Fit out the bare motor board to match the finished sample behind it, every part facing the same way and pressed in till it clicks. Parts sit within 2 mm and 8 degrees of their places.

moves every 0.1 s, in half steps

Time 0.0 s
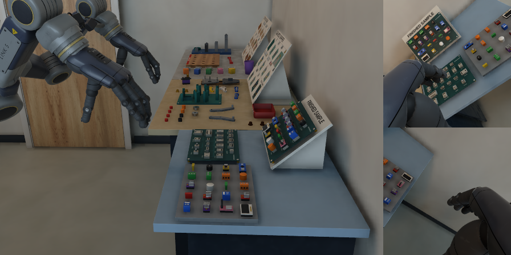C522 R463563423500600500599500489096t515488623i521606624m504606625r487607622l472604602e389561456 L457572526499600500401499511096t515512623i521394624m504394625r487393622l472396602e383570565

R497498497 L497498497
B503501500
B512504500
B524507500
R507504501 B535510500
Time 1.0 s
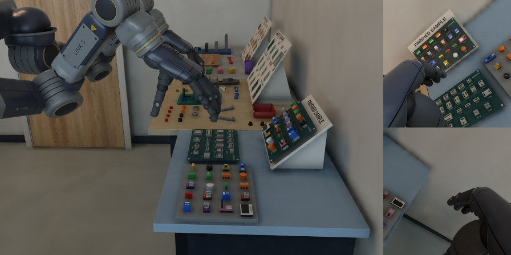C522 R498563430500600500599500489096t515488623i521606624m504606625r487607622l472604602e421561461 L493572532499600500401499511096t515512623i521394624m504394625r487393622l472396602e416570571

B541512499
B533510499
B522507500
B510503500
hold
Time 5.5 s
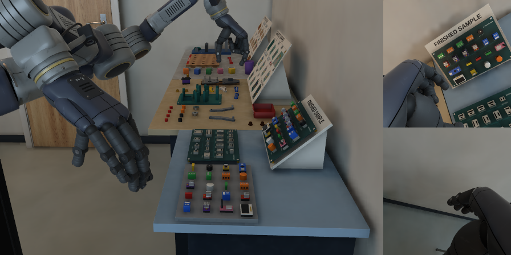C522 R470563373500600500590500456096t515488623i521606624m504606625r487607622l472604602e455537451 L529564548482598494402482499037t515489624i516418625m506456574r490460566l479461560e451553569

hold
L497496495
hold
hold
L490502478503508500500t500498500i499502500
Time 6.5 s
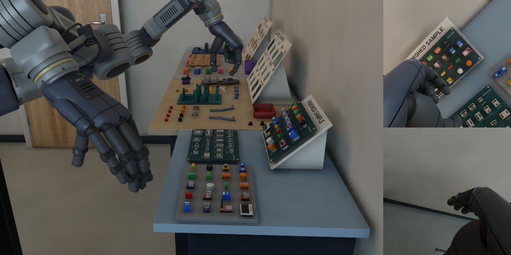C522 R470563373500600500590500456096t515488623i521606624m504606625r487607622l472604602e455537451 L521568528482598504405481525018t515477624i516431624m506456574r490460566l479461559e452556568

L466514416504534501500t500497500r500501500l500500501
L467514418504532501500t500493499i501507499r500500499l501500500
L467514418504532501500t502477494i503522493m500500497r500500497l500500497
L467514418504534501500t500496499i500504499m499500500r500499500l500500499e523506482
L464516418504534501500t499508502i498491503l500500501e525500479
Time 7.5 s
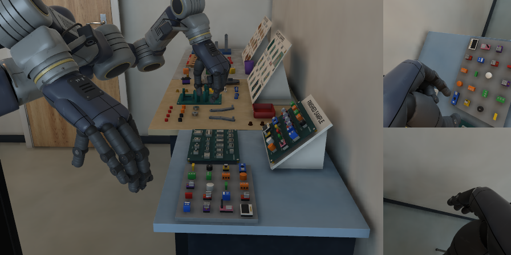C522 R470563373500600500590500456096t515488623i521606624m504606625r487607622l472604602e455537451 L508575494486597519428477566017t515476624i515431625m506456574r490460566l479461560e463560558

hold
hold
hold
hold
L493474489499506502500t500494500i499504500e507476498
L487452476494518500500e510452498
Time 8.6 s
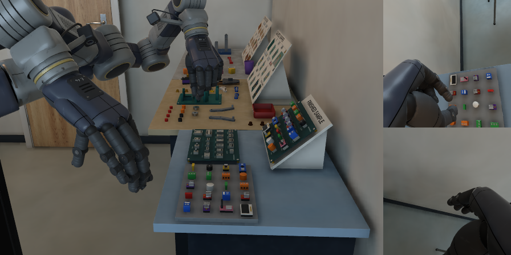C522 R470563373500600500590500456096t515488623i521606624m504606625r487607622l472604602e455537451 L501571477493599509467489594000t516463622i516442623m506456573r490460565l479461559e468561553

L474574450485542496500t502484494i503515495m500500497r500500497l500500497
L479584459487534497500t499506502i499496502m500500502r500500501l500500501
L483588467490528497500m500500502
L485590474491522495500t499511503r500500502l500500502
L488592480493516496500i499496501m500500501r500500501
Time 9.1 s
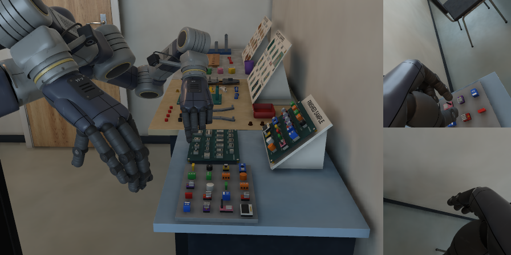C522 R470563373500600500590500456096t515488623i521606624m504606625r487607622l472604602e455537451 L496595466498600499499501600005t515467624i515439625m506456574r490460566l479461559e463582548

L492594485497512497500
L493592489497508497500
L495582493497506497500
L497570497
L498556499e477520496
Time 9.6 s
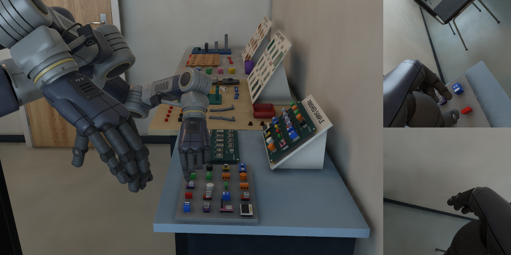C522 R470563373500600500590500456096t515488623i521606624m504606625r487607622l472604602e455537451 L495619464499600496507504600007t515469624i515438626m506456575r490460566l478461559e453596545

L497542497
L498522499
hold
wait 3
L497498500
hold
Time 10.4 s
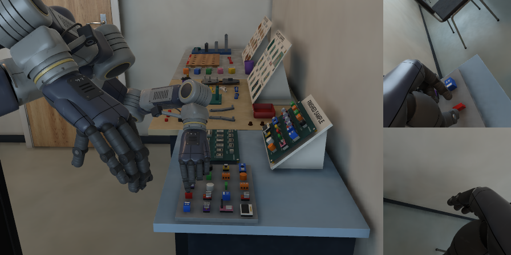C522 R470563373500600500590500456096t515488623i521606624m504606625r487607622l472604602e455537451 L495625464500600496507504600007t515469624i515438626m506456575r490460566l478461559e450598544

L499498502
hold
hold
hold
L498516496
L497530495
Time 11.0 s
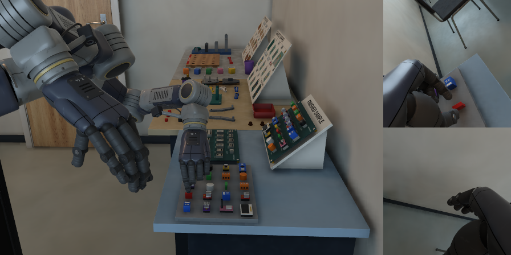C522 R470563373500600500590500456096t515488623i521606624m504606625r487607622l472604602e455537451 L495626463500600496507504600007t515469624i515438626m506456575r490460566l478461559e450599544

L495526496
L497518497t500496500i501505500
L498510499t500495500
L498504499i501506500
Lt500496500i501506500
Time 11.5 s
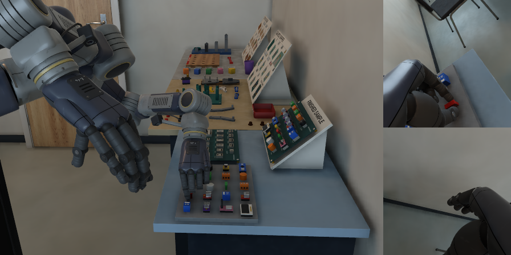C522 R470563373500600500590500456096t515488623i521606624m504606625r487607622l472604602e455537451 L495631463500600496507504600000t515465624i516442626m506456575r490460566l478461559e448601543

Lt500496500i500505500
Lt500496500i501506499
Lt500498499i500504498
L498494499t500494497i501507497m500500498r500500498l501500499
L498486499t501489496i502511496m500500497r500500497l501500497
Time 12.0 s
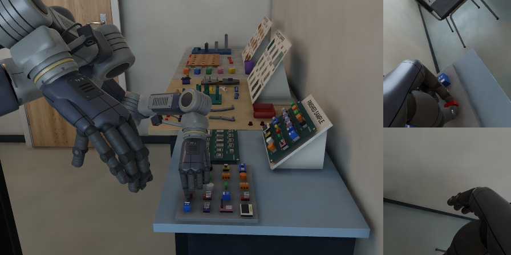C522 R470563373500600500590500456096t515488623i521606624m504606625r487607622l472604602e455537451 L495631463500600496507504600000t515463624i516447625m506456574r490460566l478461559e448601543

L497476500m500500497
L499470504500498500500m500500497r500500497l501500497
L504468527500484500500i501510496m500500497r500500497
L508468553500470500500m500500497l501500498e467498530
L513474578500456500500m500500497r500500497l500500498e444506536
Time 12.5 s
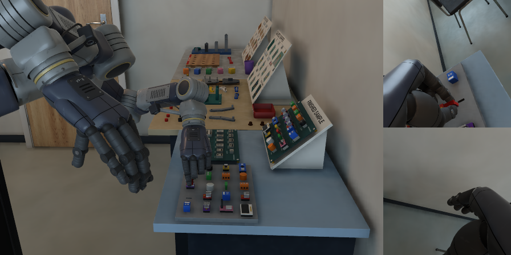C522 R470563372500600500590500456096t515488623i521606624m504606625r487607622l472604602e455537451 L496623469500600496495504600000t515462624i517447625m506456569r490460561l479461555e446599547

L516482597500446500500e429514532
L518488604500442500500m500500497r500499497l500500498e425518524
L519490605500440500500e430516515
L519494605500440500500m500500497l500499498e437514507
L518496606502440501500e445512501
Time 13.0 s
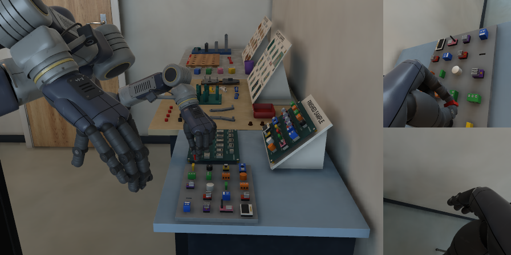C522 R470563373500600500590500456096t515488623i521606624m504606625r487607622l472604602e455537451 L502620498503600495442505582000t515462624i516447625m506456565r490460558l479460552e425604552

L518498606502442501500t502489496m500499498r499499499l500499499e453510497
L518502604502442501500e460510495
L519504605502440501500e468508494
L518506604503442500500r500499499l500499499e477508494
L517508595501446498500e482508493
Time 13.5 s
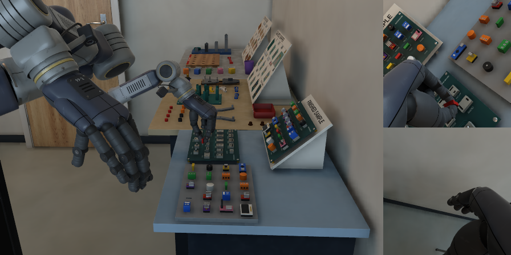C522 R470563373500600500590500456096t515488623i521606624m504606625r487607622l472604602e455537451 L507621528504600498407504537000t515462624i516447625m506455563r490459557l478459551e415607551

L514512583501452498500
L511516561503464500500
L506518539502476501500
L503512518
L499504504501498498500
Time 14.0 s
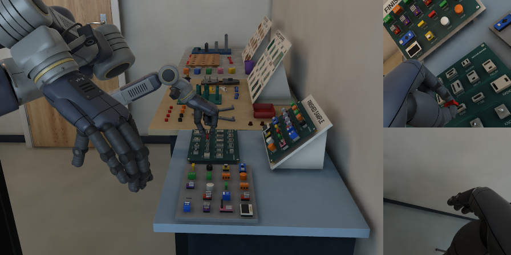C522 R470563373500600500590500456096t515488623i521606624m504606625r487607622l472604602e455537451 L510625543504600499400504508000t515462624i516447625m506455563r490458556l478458551e413608548

hold
hold
hold
hold
L498498496
hold
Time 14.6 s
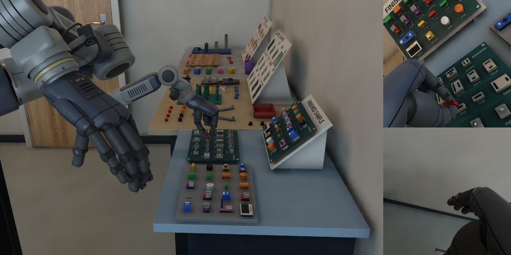C522 R470563373500600500590500456096t515488623i521606624m504606625r487607622l472604602e455537451 L510625543504600499400504508000t515462624i516447625m506455563r490458556l478458551e413609548

hold
hold
L500502497501492498500
L500504497501484498500
L498506496501482498500
L498506499503484497500
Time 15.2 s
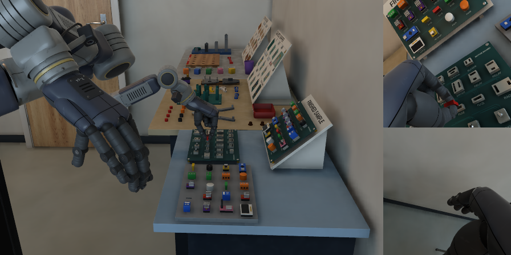C522 R470563373500600500590500456096t515488623i521606624m504606625r487607622l472604602e455537451 L511626543505600501400505498000t515462624i516447625m506455563r490458556l478458551e412611545

L498506499
L498506499
L498506499500498500500
L498506499
hold
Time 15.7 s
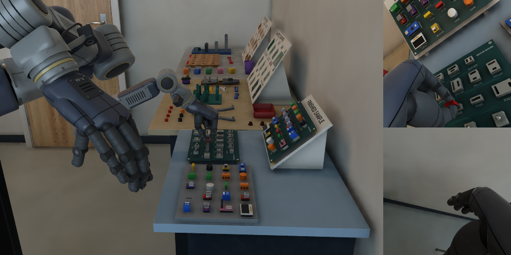C522 R470563373500600500590500456096t515488623i521606624m504606625r487607622l472604602e455537451 L511628543506600501400506494000t515462624i516447625m506455563r490458556l478458551e412612542

hold
L498496499
L498494499
L498494499
hold
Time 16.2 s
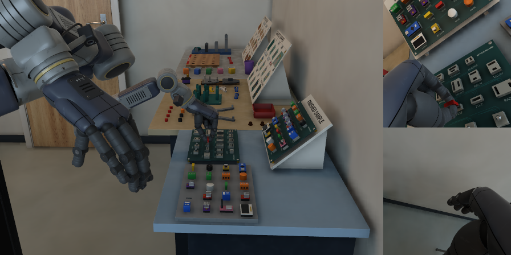C522 R470563373500600500590500456096t515488623i521606624m504606625r487607622l472604602e455537451 L511628543506600501400506494000t515462624i516447625m506455563r490458556l478458551e412612543

hold
hold
L497498500500502500500
L497498500500504500500
L497500500e496496507
hold
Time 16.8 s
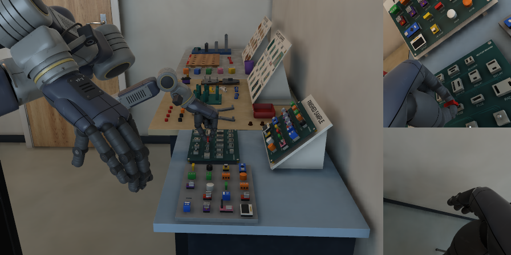C522 R470563373500600500590500456096t515488623i521606624m504606625r487607622l472604602e455537451 L511628543506600501400506496000t515462624i516447625m506455563r490458556l478458551e412611544

L497502497
L497504497
hold
L498502499
hold
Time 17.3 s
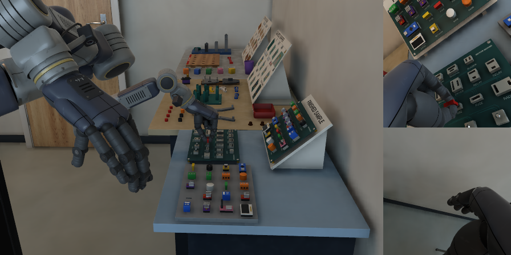C522 R470563373500600500590500456096t515488623i521606624m504606625r487607622l472604602e455537451 L511628543506600501400506496000t515462624i516447625m506455563r490458556l478458551e411612543

hold
L497506500t502488496i502512495r500499500
L497512500t503485495i503515494
L497512497
hold
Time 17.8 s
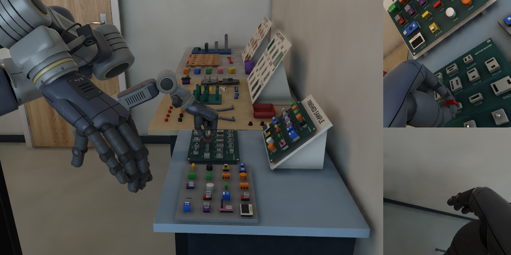C522 R470563372500600500590500456096t515488623i521606624m504606625r487607622l472604602e455537451 L511629543506600501400506496000t515461623i518447626m506455563r490457556l478458550e411612543

Li501516493
hold
Lt503483493i503520491l500500501
L497508500t505473487i506529484
L497512500t505471486i507531483
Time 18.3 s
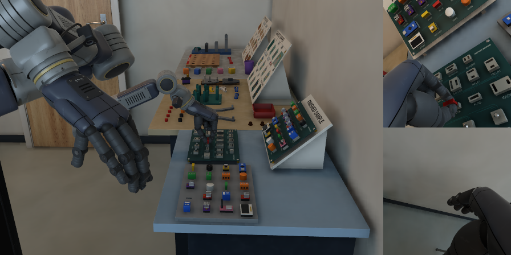C522 R470563372500600500590500456096t515488623i521606624m504606625r487607622l472604602e455537451 L511629543506600501400506496000t515460623i516447625m506455563r490457556l478458551e411612543

L497518500i507532482
L497524500t505472486l501500500
L499524502
Lt505471485
hold
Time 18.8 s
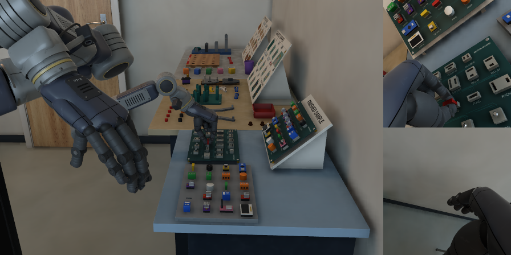C522 R470563372500600500590500456096t515488623i521606624m504606625r487607622l472604602e455537451 L510631543507600502400507496000t515460623i516447625m506455563r490457556l478458551e410613542

hold
L500508500t502485494i503517493
L500498500t500500501i500501500
L500498500t500501500i500499500
Lt500502500i500497500
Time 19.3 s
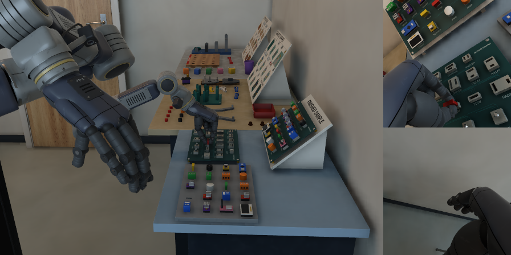C522 R470563373500600500590500456096t515488623i521606624m504606625r487607622l472604602e455537451 L511630543506600501400506496000t514462624i516446626m506455563r490457556l478458551e411612542

Lt500502499i499496500
Lt500504500i499494500m500500502r500501502l500501501
L498492499t500505500m500501505r500502504l500502504
L498486499t501503501m500501503r500501503l500501503
L497478497m500501506r500501506l501501505
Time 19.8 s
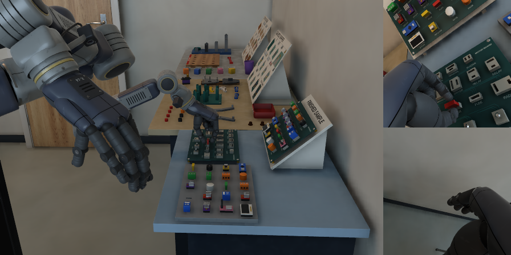C522 R470563373500600500590500456096t515488623i521606624m504606625r487607622l472604602e455537451 L511629543506600501400506496005t515468624i515440626m507456567r490459560l478460554e411612543

L497470495t501504501i500495500m500500505
L502466478500502500500t500508500i500492500m500500505r500501505l501501504
L506466458t500507500r500500502l500500502
L510472435500504500500m500500502r500500502l500500502e531490513
L514480418500506500500e539490509
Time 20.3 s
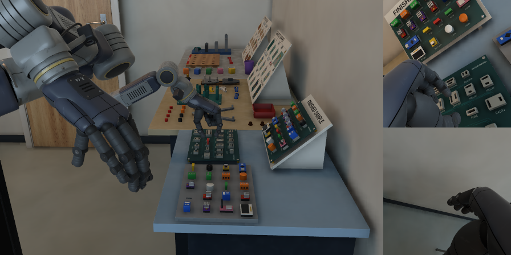C522 R470563373500600500590500456096t515488623i521606624m504606625r487607622l472604602e455537451 L512621535506600501400506498016t515475624i516432626m507456573r490460565l479461559e417609547

L516488409500506500500e546492502
L514492405499506502500
L514496405499506502500
L516498406499506502500
L517502408500506500500
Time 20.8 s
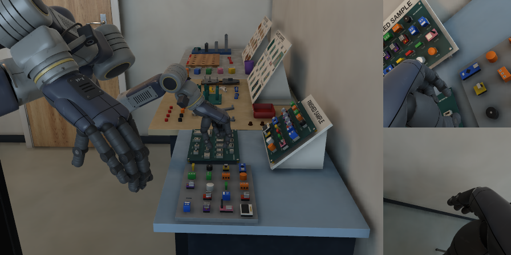C522 R470563373500600500590500456096t515488623i521606624m504606625r487607622l472604602e455537451 L517619509504600500400504503016t515475624i516431626m507456574r490460566l479461560e430608545

L515506411500504500500e553490484
L513512419499504502500e544492485
L510514432498504499500e534496481
L507518451498504499500
L503518469
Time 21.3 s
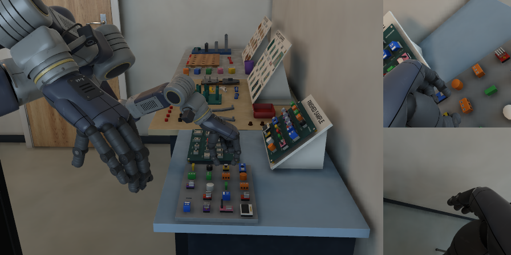C522 R470563372500600500590500456096t515488623i521606624m504606625r487607622l472604602e455537451 L521623489504600500400504507016t515475624i516431626m507456574r490460566l479461560e441606540

L500512484
hold
hold
hold
hold
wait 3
